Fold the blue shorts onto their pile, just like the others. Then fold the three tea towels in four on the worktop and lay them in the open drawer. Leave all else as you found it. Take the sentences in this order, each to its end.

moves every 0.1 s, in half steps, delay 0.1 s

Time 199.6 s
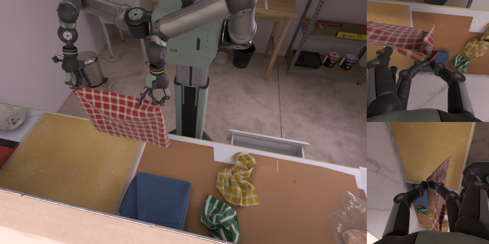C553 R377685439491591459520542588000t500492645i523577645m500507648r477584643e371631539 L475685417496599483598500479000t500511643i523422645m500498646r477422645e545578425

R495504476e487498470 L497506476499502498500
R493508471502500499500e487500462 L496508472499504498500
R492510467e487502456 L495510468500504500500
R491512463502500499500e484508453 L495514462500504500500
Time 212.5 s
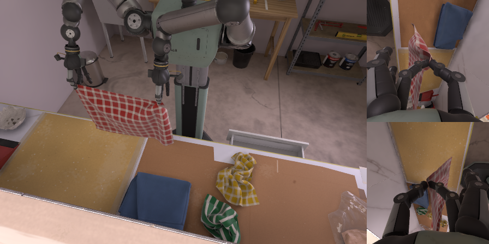C553 R376687444490589456519545587000t500492645i523577645m500507648r477584643e391595546 L476687422492593463488463408000t500511643i523422645m500498646r477422645e540584421

R499520498502500499500 L503520497501506498500
R498526494 L502526493503506495500
R497530490504500499500 L501532489503508495500
R499534488504500499500 L500536487503510497500
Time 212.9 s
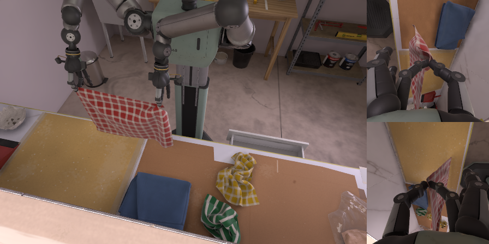C553 R376691444490590457519544588000t500492645i523577645m500507648r477584643e388596544 L476691421493593465484464408000t500511643i523422645m500498646r477422645e538586419

R499536482506500500500 L501538481504506499500
R498534478508500500500 L500536477506502498500
R496534472508500500500 L498534471506500498500
R494532466508500500500 L496532466506500498500
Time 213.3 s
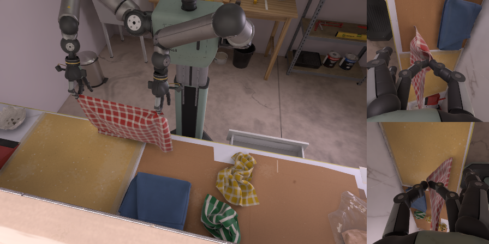C553 R375700438491592462520539590000t500492645i523577645m500507648r477584643e378602532 L475701416493595469479468407000t500511643i523422645m500498646r477422645e537594413

R493530462508500500500 L495532462506500498500
R493530460508500500500 L495530462504500501500
R493530460508500498500 L495530462504500501500e498522486
R495530462508500498500 L495530462506500498500
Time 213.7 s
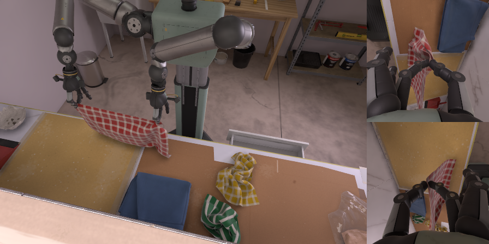C553 R373707431492594468520533592000t500492645i523577645m500507648r477584643e372610523 L473707409494596472480472406000t500511643i523422645m500498646r477422645e538598410

R496528466508500500500 L496530466506500498500
R495528470508500500500e480548447 L497530470504500499500
R495528474506500498500e494508450 L496530472504502499500
R495530474506500498500e504476436 L498532471504502499500
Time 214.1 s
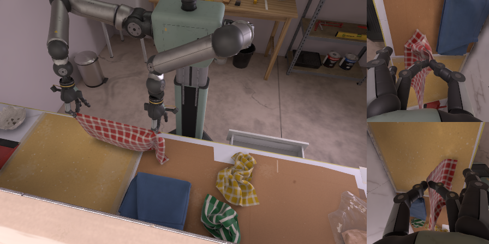C553 R371714423494596474521527594000t500492645i523577645m500507648r477584643e366622511 L471714401495597476479476405000t500511643i523422645m500498646r477422645e537603407

R497530470506500500500e508466429 L498532471504500501500
R499534467506500500500e509474424 L497534470504500501500
R497536468506500498500e510482428 L497534468504500499500
R493536471506500498500 L495536470506500498500
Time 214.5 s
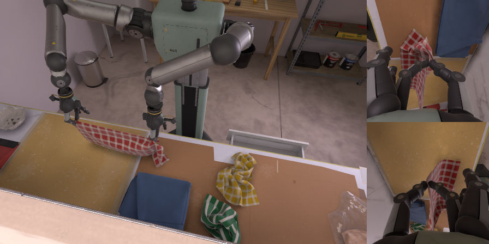C553 R370722416494598479521522595000t500492645i523577645m500507648r477584643e367617497 L470722394496598480479480404000t500511643i523422645m500498646r477422645e536610404

R494534473506500498500 L496536472
R497532474504498499500 L497532474504500501500
R498528478504498499500 L498528478504500501500
R499522482504500499500 L499524482504500499500
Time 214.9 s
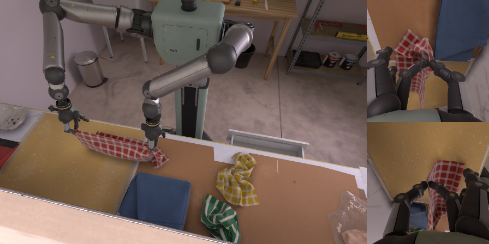C553 R368730409496599484521517596000t500492645i523577645m500507648r477584643e370615483 L468730387497599484478484404000t500511643i523422645m500499646r477422645e533617403

R500516485 L500518485
R501512489502500499500 L501512489
R499506498 L501506496
R501500502
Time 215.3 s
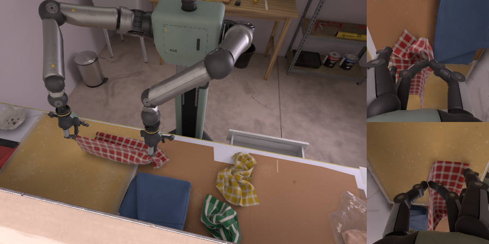C553 R367735405497599487521514597000t500492645i523577645m500507648r477584643e372617475 L468735383497599486478486403000t500511643i523422645m500499646r477422645e532621402

hold
hold
hold
hold
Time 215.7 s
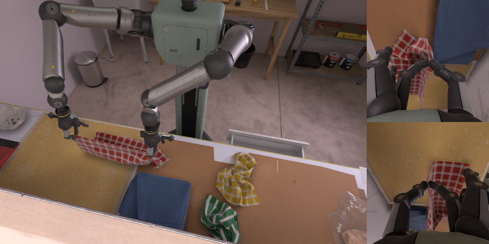C553 R367735405497599486521514597000t500492645i523577645m500507648r477584643e372617475 L467735383497599486478485403000t500511643i523422645m500499646r477422645e532621402

hold
R502486501498500501500 L505488503
R503472503496500501500 L505474503498500501500
R502456508494500502500 L504456505496500501500
R503444510492500502500 L505444509494500502500
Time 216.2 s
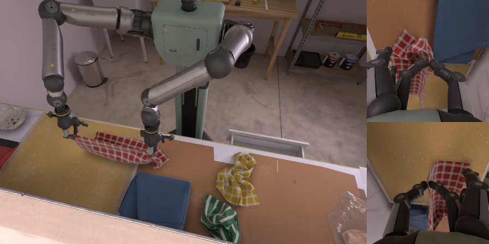C553 R367732405497599485521515597000t500492645i523577645m500507648r477584643e371616477 L467733383497599485478485404000t500511643i523422645m500499646r477422645e533619402

R503434510490500503500 L507434510494500502500e510452514
R503430512490500503500 L507430510494500502500
R504428513488500503500 L508430512494500500500
R505432515490500503500 L506432515492500500500
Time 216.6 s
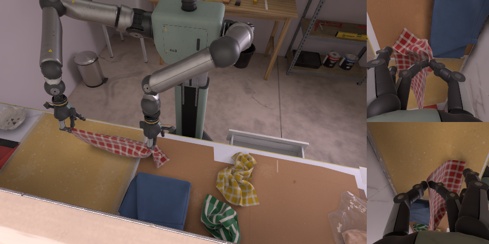C553 R368719406495597478521522595000t500492645i523577645m500507648r477584643e370612488 L468719384496598481479480404000t500511643i523422645m500498646r477422645e536609405

R505432517490500503500 L506432515492498502500
R506432519488500503500e492514559 L509432516492500502500
R507434523488500503500e492524557 L511434522492500502500
R506434527488500503500 L510436526490500501500
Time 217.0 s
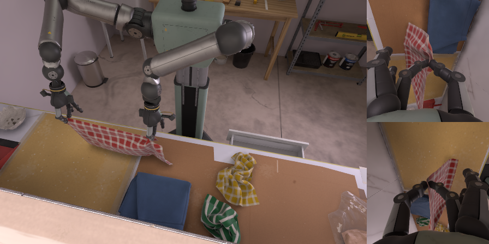C553 R368703410493595469520532593000t500492645i523577645m500507648r477584643e367615506 L469702388494596474479474406000t500511643i523422645m500498646r477422645e541597409

R507438529488500503500 L510440528490500501500
R507442529490500503500e500520548 L511444530492500500500
R509444531490500503500e512488547 L511446530492500502500
R510446535490502501500e520470553 L513450530492500502500
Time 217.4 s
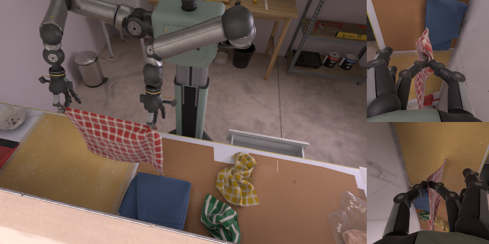C553 R369691415491592462519539590000t500492645i523577645m500507648r477584643e367620516 L470691393493595468479467408000t500511643i523422645m500498646r477422645e543591413

R509454531492502502500 L512458528494500502500
R505466524494500502500 L509468522494500500500m500532477
R502482514 L506484513
L502494506
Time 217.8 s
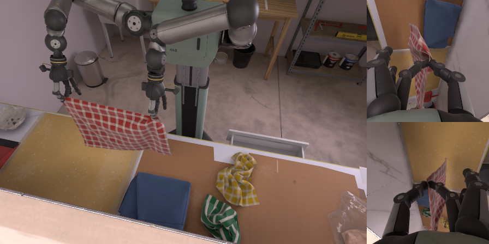C553 R371682421490589456519545587000t500492645i523577645m500507648r477584643e371615526 L472682398492593463480462410000t500511643i523422645m500498646r477422645e546585417

hold
hold
hold
hold
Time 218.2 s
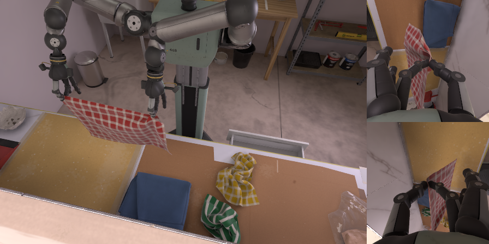C553 R371682421490589456519545587000t500492645i523577645m500507648r477584643e371614527 L472681399492593463480462410000t500511643i523422645m500498646r477422645e545584418

hold
hold
B498499500
B488496499
